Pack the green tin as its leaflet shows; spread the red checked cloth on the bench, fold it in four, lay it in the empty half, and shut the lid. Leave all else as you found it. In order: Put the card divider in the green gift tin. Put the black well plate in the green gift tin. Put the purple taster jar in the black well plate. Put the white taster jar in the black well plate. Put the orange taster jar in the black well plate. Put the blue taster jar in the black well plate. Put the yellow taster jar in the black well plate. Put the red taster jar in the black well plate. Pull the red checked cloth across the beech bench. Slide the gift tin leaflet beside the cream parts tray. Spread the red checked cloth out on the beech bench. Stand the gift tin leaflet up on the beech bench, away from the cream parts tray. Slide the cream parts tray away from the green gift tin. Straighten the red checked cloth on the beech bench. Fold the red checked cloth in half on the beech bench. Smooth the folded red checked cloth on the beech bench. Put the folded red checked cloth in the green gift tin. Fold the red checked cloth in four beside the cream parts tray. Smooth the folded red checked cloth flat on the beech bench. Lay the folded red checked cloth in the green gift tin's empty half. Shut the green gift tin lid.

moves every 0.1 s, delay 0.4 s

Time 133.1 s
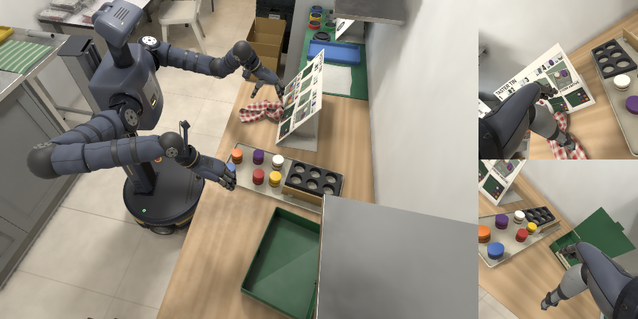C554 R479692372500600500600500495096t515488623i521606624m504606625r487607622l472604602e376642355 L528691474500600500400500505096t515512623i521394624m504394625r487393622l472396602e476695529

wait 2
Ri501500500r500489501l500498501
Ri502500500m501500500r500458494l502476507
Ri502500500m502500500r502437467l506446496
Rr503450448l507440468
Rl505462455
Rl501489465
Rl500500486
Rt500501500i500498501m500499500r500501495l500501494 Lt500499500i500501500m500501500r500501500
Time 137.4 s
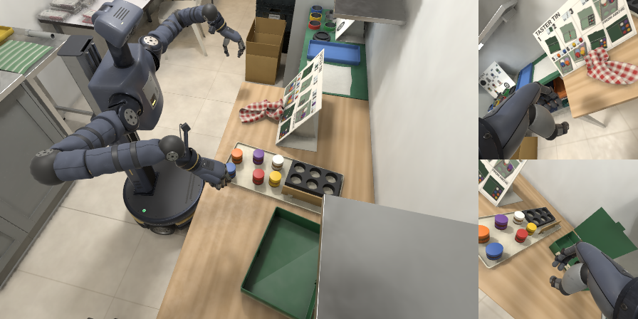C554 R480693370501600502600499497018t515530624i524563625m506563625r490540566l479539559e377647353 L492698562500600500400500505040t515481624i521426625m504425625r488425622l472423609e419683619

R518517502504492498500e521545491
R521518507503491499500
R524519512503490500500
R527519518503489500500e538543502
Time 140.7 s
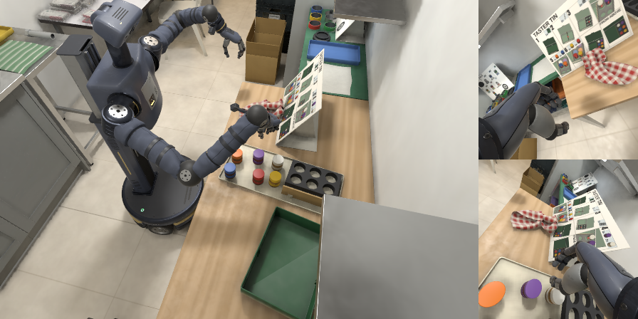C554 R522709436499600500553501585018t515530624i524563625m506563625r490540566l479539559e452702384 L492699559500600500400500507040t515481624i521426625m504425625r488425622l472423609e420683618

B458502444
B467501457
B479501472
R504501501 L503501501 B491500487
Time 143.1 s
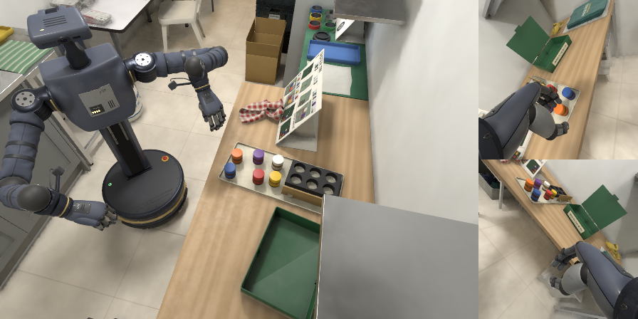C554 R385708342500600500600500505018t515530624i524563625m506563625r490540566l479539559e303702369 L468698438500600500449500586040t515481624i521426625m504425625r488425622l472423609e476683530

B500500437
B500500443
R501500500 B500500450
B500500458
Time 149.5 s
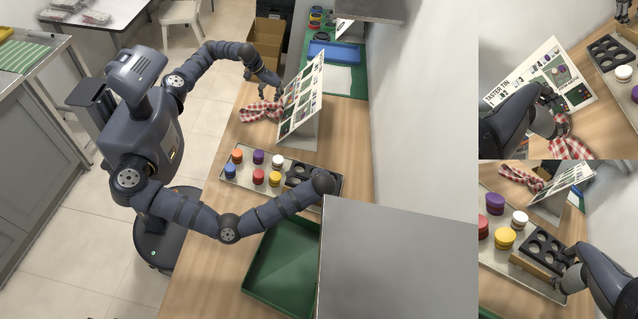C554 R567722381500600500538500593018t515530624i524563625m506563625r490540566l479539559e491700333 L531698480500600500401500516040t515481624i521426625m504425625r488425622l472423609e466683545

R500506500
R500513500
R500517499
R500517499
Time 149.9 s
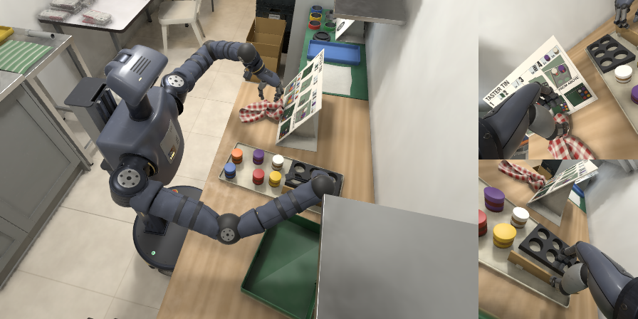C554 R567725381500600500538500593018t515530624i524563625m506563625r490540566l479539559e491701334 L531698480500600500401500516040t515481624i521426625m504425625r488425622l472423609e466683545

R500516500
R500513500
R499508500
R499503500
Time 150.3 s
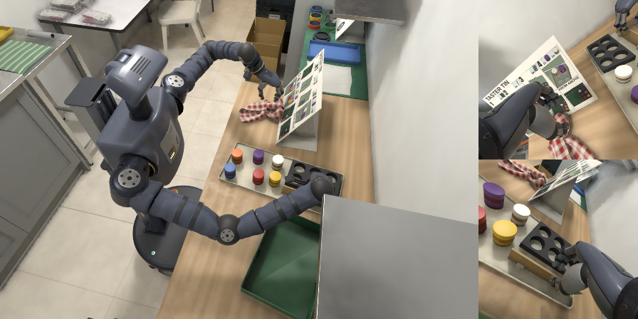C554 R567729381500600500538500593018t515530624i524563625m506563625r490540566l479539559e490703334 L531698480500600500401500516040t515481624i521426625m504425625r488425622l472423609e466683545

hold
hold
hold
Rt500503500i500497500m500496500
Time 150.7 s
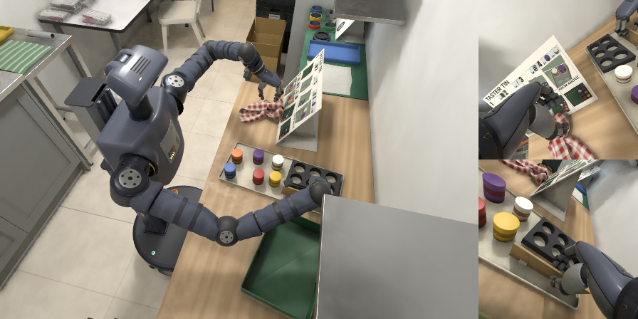C554 R567735381500600500538500593018t515530624i524563625m506563625r490540566l479539559e489706334 L531698480500600500401500516040t515481624i521426625m504425625r488425622l472423609e466683545

Rt500504500i500496500
Rm500495500
Rt500504500i500496500m500495500
Ri500496500m500495500
Rt500503500i500496500m500495500
Rt500503500i500496500m500495500
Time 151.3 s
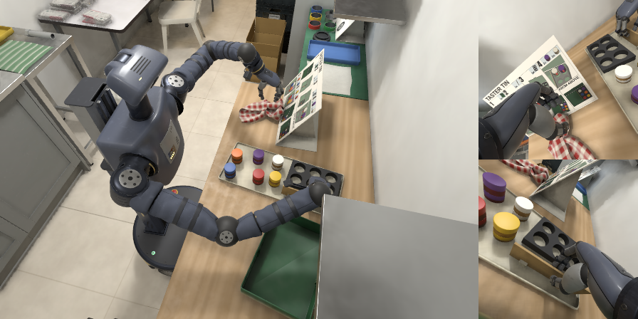C554 R567735381500600500538500593013t515533624i524561625m506560625r490540566l479539559e489706334 L531698480500600500401500516040t515481624i521426625m504425625r488425622l472423609e466683545

Rt499500500i500496500m499500500
Rt500499500i500495500m500501500
Rt500504499i499500500m500497499r500500499
Rt501510497i499499498m500495498r500500497l500500499
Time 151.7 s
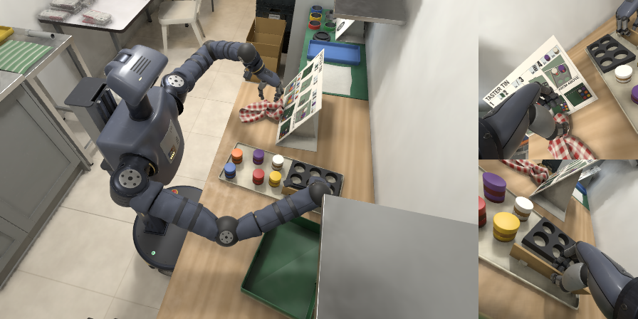C554 R567735381500600500538500593004t515536624i524556625m507555625r490540566l479539559e489706334 L531698480500600500401500516040t515481624i521426625m504425625r488425622l472423609e466683545

Rt501514496i498497498m499493497l500500497
Rt501512496i499496498r500500497
Rr500500497l501500497
Rt501510497r500500497
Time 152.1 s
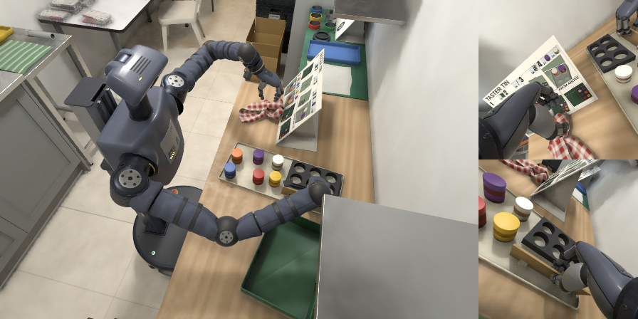C554 R567735381500600500538500593003t515535625i524553626m506554625r490540566l479539559e489706334 L531698480500600500401500516040t515481624i521426625m504425625r488425622l472423609e466683545

Rr500500497l501501498
R500498500r500500497l500500498
R500489500
R500478500r500501497l500500498
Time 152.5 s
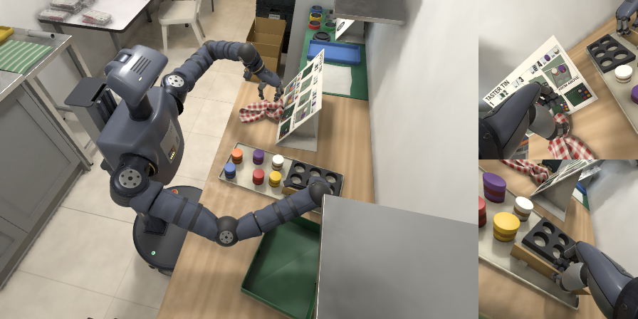C554 R567735381500600500538500593001t515538624i523554625m506553625r490540562l479539556e489706334 L531698480500600500401500516040t515481624i521426625m504425625r488425622l472423609e466683545

R500465500
R500457500
R499461500r499501499l500501499
R499471500
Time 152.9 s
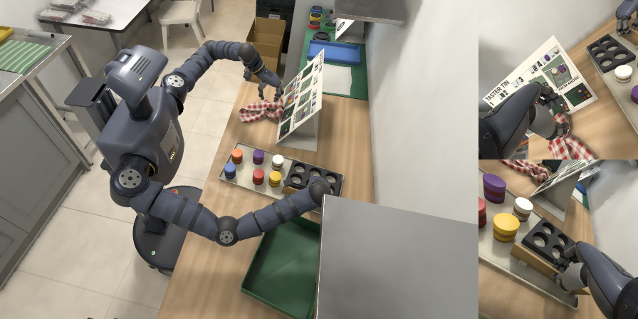C554 R567733381500600500538500593001t515538624i523554625m506553625r491540559l479540554e489705334 L531698480500600500401500516040t515481624i521426625m504425625r488425622l472423609e466683545

R500485500
Rr500502499l500501499
R500500500
hold
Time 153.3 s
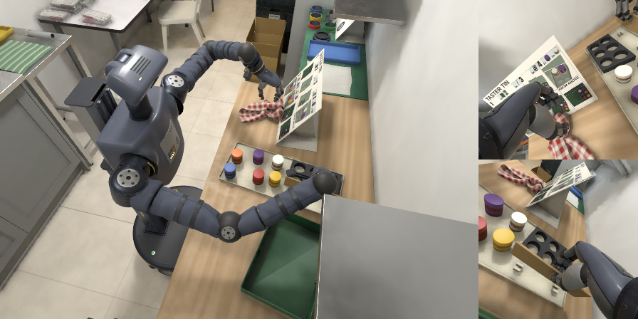C554 R567717381500600500538500593001t515538624i523554625m506553625r490541557l479540552e492697334 L531698480500600500401500516040t515481624i521426625m504425625r488425622l472423609e466683545

R499499498
R496498491
R491495482499500499500e493502482
R485492470e489503473
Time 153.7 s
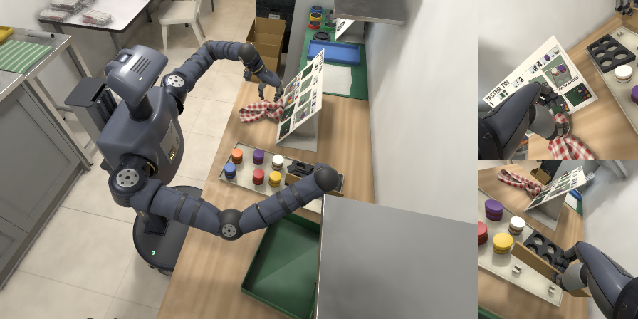C554 R567713381500600500538500593001t515538624i523554625m506553625r490543556l478542551e493695334 L531698480500600500401500516040t515481624i521426625m504425625r488425622l472423609e466683545

R480489460499500498500e485503466
R478488456499500498500e482504465
R478488455499500498500
R479490455499501498500
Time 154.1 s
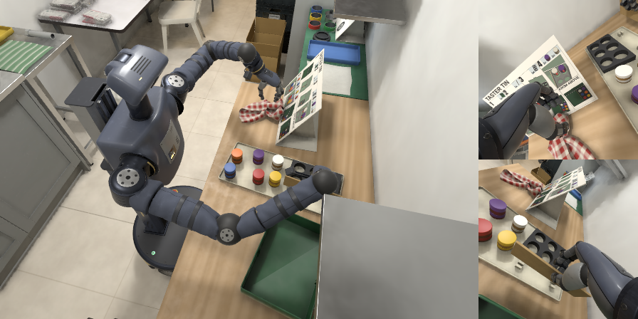C554 R565712376501600499538500593001t515538624i523554625m506553625r490543556l478542551e491696331 L531698480500600500401500516040t515481624i521426625m504425625r488425622l472423609e466683545

R479491454
R479494454498500499500
R480496454498500499500
R481500453499500499500
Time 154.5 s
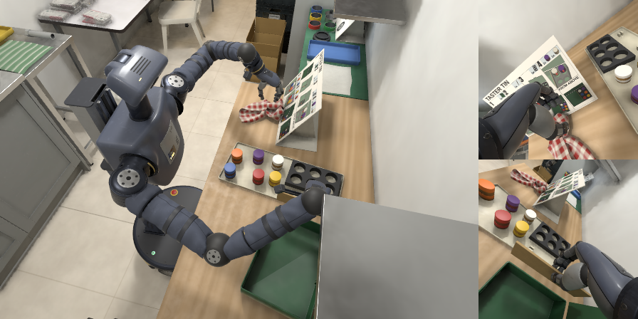C554 R556707357505600498538500592001t515538624i523554625m506553625r490543556l478542551e484697316 L531698480500600500401500516040t515481624i521426625m504425625r488425622l472423609e466683545

R481503453499500499500
R482508454499500499500
R485510458
R490515472
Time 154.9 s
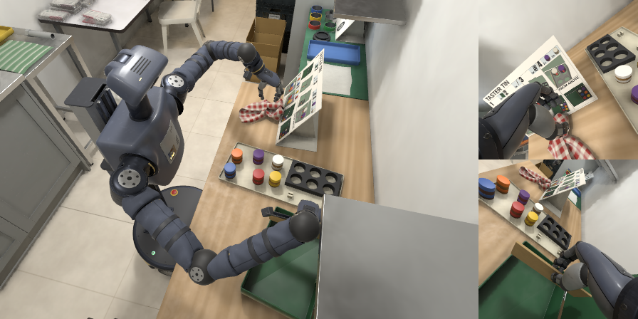C554 R547705337507600496539501592001t515538624i523554625m506553625r490543556l478542551e475698304 L531698480500600500401500516040t515481624i521426625m504425625r488425622l472423609e466683545

R495517487499500500500
R499511497
hold
R500500500
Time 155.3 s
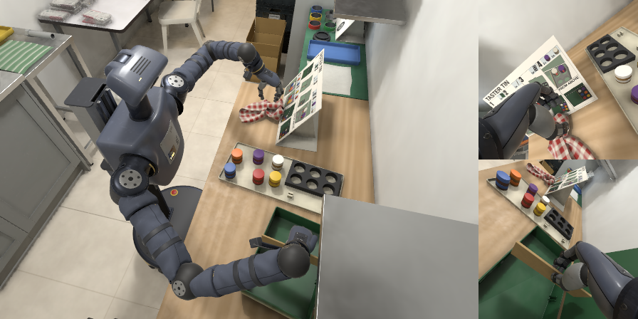C554 R540708318509600495539501592001t515538624i523554625m506553625r490543556l478542551e465700296 L531698480500600500401500516040t515481624i521426625m504425625r488425622l472423609e466683545

hold
R500501500
R499504500
R499509501501500499500
R499512500
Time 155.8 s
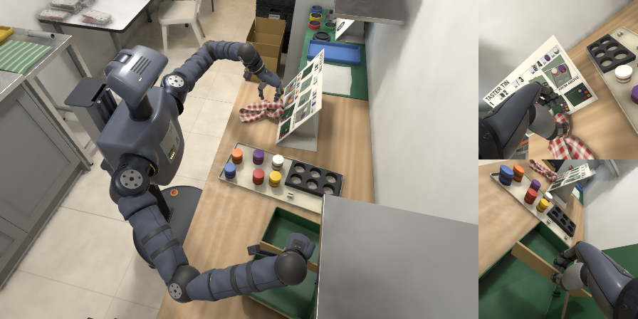C554 R540712317509599494539502592001t515538624i523554625m506553625r490543556l478542551e462702294 L531698480500600500401500516040t515481624i521426625m504425625r488425622l472423609e466683545

R499513500
R498509501
R497506502501500501500
R499504501502501504500
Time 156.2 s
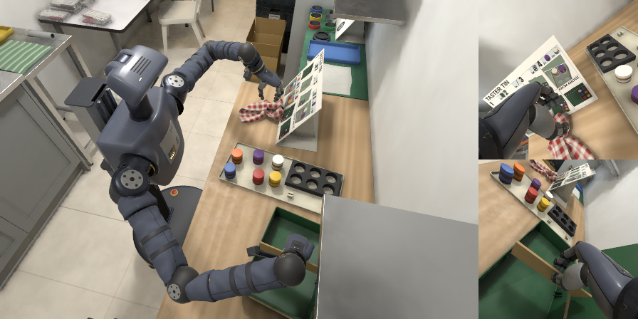C554 R540715317509599495539501592001t515538624i523554625m506553625r490543556l478542551e461703294 L531698480500600500401500516040t515481624i521426625m504425625r488425622l472423609e466683545

R502506499503500507500
R504508498503500506500
R504507499502500504500t500510497
R501504499
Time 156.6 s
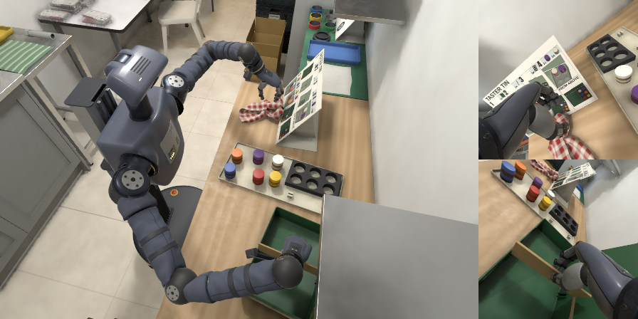C554 R539718317508600496539500592001t515538624i523554625m506553625r490543556l478542551e459705294 L531698480500600500401500516040t515481624i521426625m504425625r488425622l472423609e466683545

hold
hold
hold
R501501500
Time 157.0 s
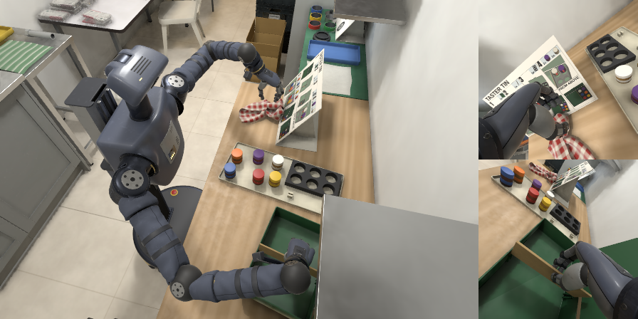C554 R540721317501600500539500592001t515538624i523554625m506553625r490543556l478542551e462705296 L531698480500600500401500516040t515481624i521426625m504425625r488425622l472423609e466683545

R501501500499500499500
R501502500
R500502500
R500503500
R500504500
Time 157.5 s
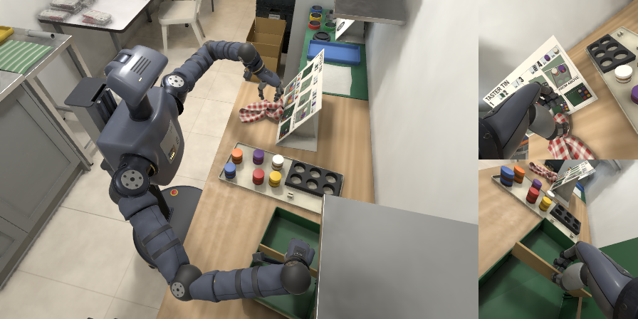C554 R540722317501600499539500592001t515538624i523554625m506553625r490543556l478542551e462705296 L531698480500600500401500516040t515481624i521426625m504425625r488425622l472423609e466683545

R500504500
R500504500
hold
hold
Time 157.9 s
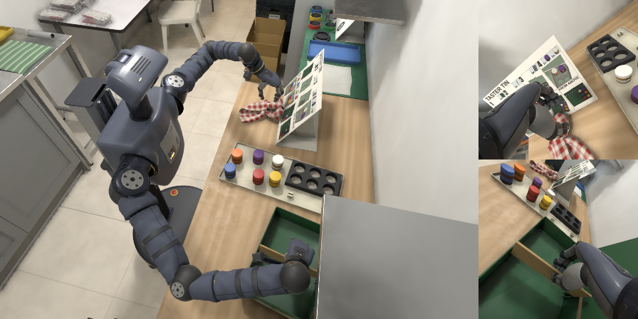C554 R540723317501600499539501592001t515538624i523554625m506553625r490543556l478542551e462706296 L531698480500600500401500516040t515481624i521426625m504425625r488425622l472423609e466683545

hold
R500505500
R500510500
R500514500
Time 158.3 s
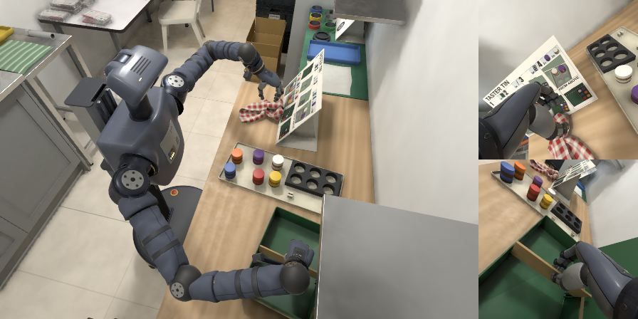C554 R540724317501600499539501592001t515538624i523554625m506553625r490543556l478542551e462706296 L531698480500600500401500516040t515481624i521426625m504425625r488425622l472423609e466683545

R500515500
R500514500
R500513500
R500511500
R500508500
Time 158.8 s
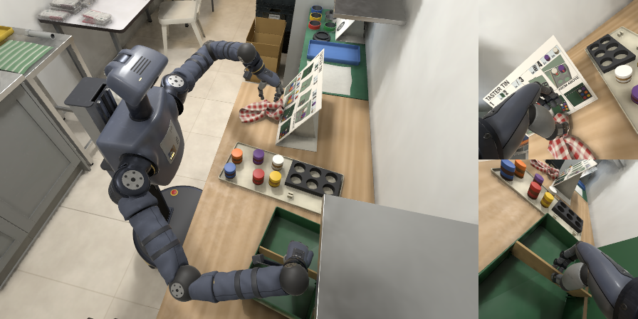C554 R540728317501600499539501592001t515538624i523554625m506553625r490543556l478542551e461708296 L531698480500600500401500516040t515481624i521426625m504425625r488425622l472423609e466683545

hold
hold
hold
Rt500505498i500498499m500496498
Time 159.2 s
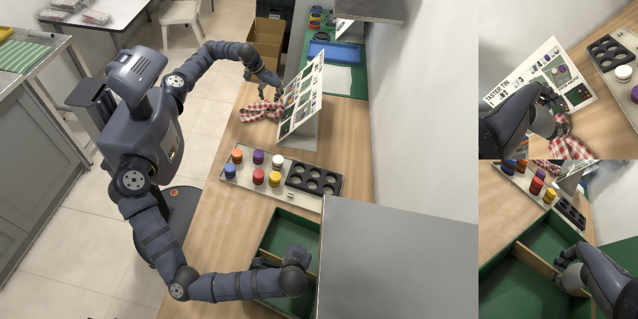C554 R540734317501600499539501592001t515538624i523554625m506553625r490543556l478542551e460710296 L531698480500600500401500516040t515481624i521426625m504425625r488425622l472423609e466683545

Rt500501500i500499500m500499500
Rt500499500i500502500m500502500
Rt500498500i500503500m500503500
Rt500496500i500504500m500504500
Rt500493500i500507500m500509500r500499502l500499501
Rt500495500r500497503l501498505
Rr500499505l500499504
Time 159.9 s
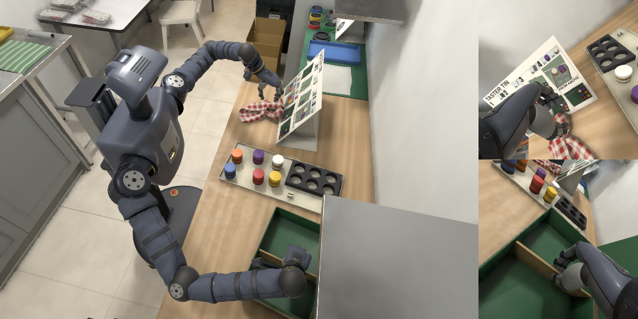C554 R540734317501600499539501592003t515536625i524555625m506554626r490543556l478542551e459711296 L531698480500600500401500516040t515481624i521426625m504425625r488425622l472423609e466683545

Ri500502501r500499503l501498504
Rr500500502l500499504
Ri500501500r500500502l501499504
Rr500500502
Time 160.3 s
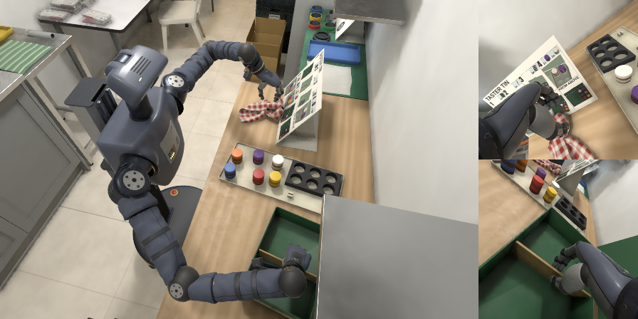C554 R540734317501600499539501592016t515530624i524562625m506562626r490542558l478540552e459711296 L531698480500600500401500516040t515481624i521426625m504425625r488425622l472423609e466683545

R500494500r500500502
R500484500r500500502
R501472503r500500502e505486498
R502462507r500500502
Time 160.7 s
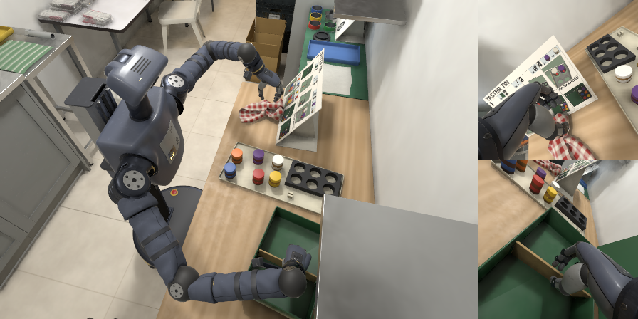C554 R540734317501600499539501592019t515530624i524564626m506564626r490541562l479539558e459711296 L531698480500600500401500516040t515481624i521426625m504425625r488425622l472423609e466683545

R507467519
R515483536
R520496547
R522501550500499500500
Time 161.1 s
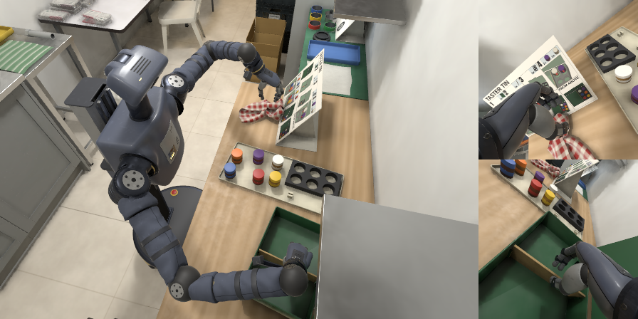C554 R540728317502600499539500592019t515530624i524564625m506564626r490541564l479539559e461708296 L531698480500600500401500516040t515481624i521426625m504425625r488425622l472423609e466683545

R521501551r500499501
R521502551501500500500
R521502550
R521502550
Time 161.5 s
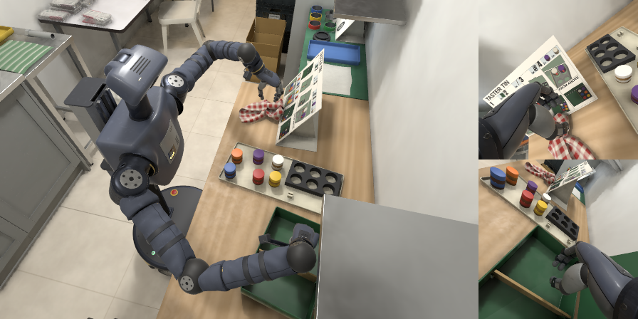C554 R546720330501600499539501592019t515530624i524564625m506564626r490541565l479539559e469704301 L531698480500600500401500516040t515481624i521426625m504425625r488425622l472423609e466683545

R521502551500500500500
R521502551
R521502551
R521502550
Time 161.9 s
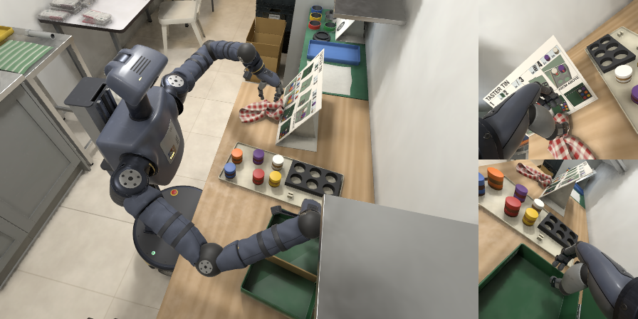C554 R555720352501600499539500592019t515530624i524564625m506564626r490540566l479539559e479704313 L531698480500600500401500516040t515481624i521426625m504425625r488425622l472423609e466683545

R521502550501499500500
R521501550
R521504549
R519509547e510478543
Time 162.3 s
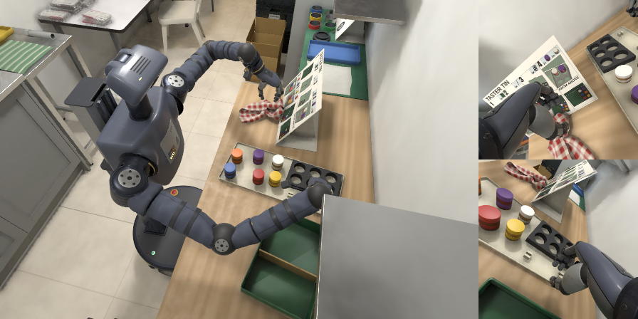C554 R564721374500600499538501592019t515530624i524564625m506564626r490540566l479539559e488702328 L531698480500600500401500516040t515481624i521426625m504425625r488425622l472423609e466683545

R515515536e506480534
R509519518e503491519
R504517505e500502506
R501509500e501503500
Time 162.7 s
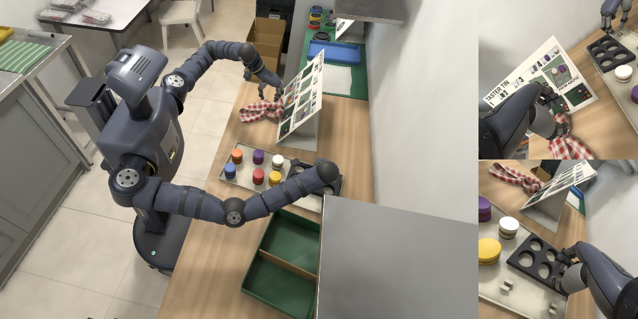C554 R573722395499600500537500593019t515530624i524564625m506564626r490540566l479539559e496695347 L531698480500600500401500516040t515481624i521426625m504425625r488425622l472423609e466683545

hold
hold
hold
R500508500t500498500i500501500m500501500
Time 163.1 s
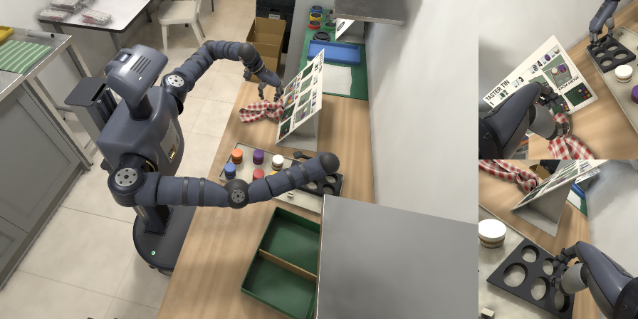C554 R577729405500600500538500593019t515530624i524564625m506564626r490540566l479539559e497690357 L531698480500600500401500516040t515481624i521426625m504425625r488425622l472423609e466683545

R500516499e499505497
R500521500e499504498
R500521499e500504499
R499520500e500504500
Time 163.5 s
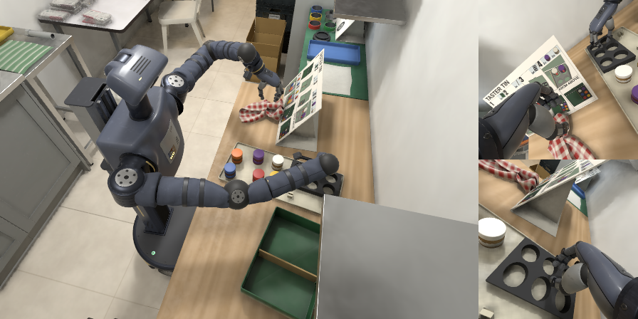C554 R577730406500600500538500593019t515530624i524564625m506564626r490540566l479539559e497690357 L531698480500600500401500516040t515481624i521426625m504425625r488425622l472423609e466683545

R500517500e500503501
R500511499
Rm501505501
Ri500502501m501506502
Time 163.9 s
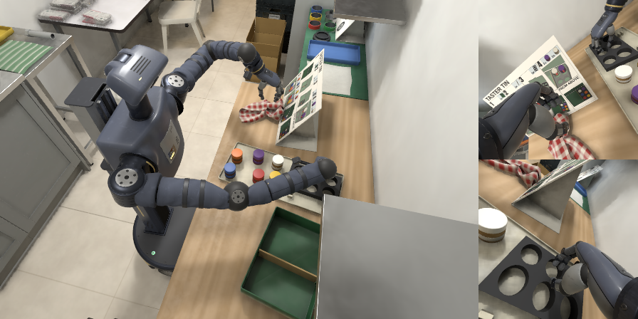C554 R577738406500600500538500593022t515528624i524565625m506565626r490540566l479539559e497692357 L531698480500600500401500516040t515481624i521426625m504425625r488425622l472423609e466683545

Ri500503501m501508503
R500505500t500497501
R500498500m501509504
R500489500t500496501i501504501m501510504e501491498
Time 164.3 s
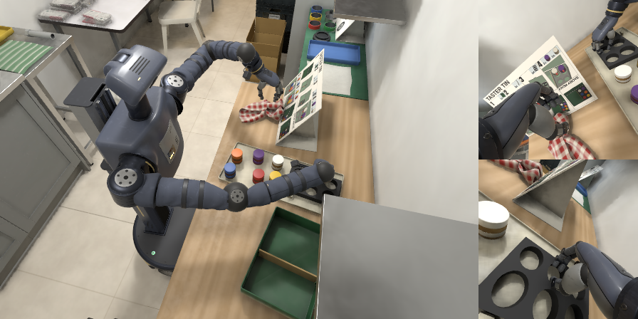C554 R577741406501600501538499593017t515530624i523563625m506560623r490540566l479539559e497692356 L531698480500600500401500516040t515481624i521426625m504425625r488425622l472423609e466683545

R500482500t500495501i501502500m500509503e502485496
R499480500t500497500i500499500m500503501e503484497
R499487500t500501500m499497499
Rm500495498
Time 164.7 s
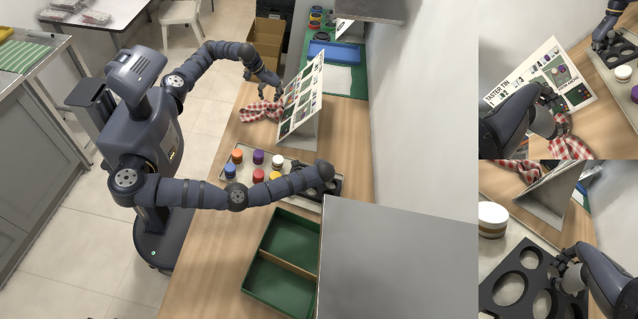C554 R577740405501600501538499593020t515530624i523566626m507564625r490540566l479539559e497692356 L531698480500600500401500516040t515481624i521426625m504425625r488425622l472423609e466683545

hold
Rm500498499
R499500499
R498500493
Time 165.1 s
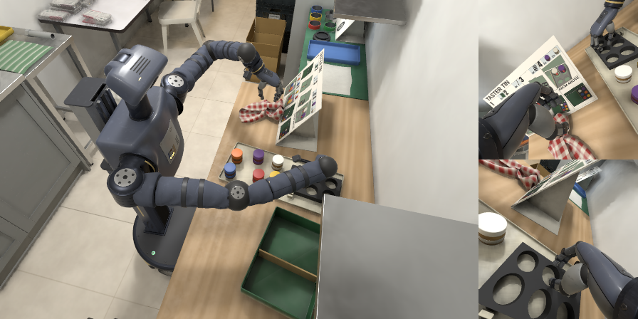C554 R577734405500600500538500593025t515527625i524566626m506569627r490540566l479539559e497687355 L531698480500600500401500516040t515481624i521426625m504425625r488425622l472423609e466683545

R497501487
R496502483
R496505484
R498511490
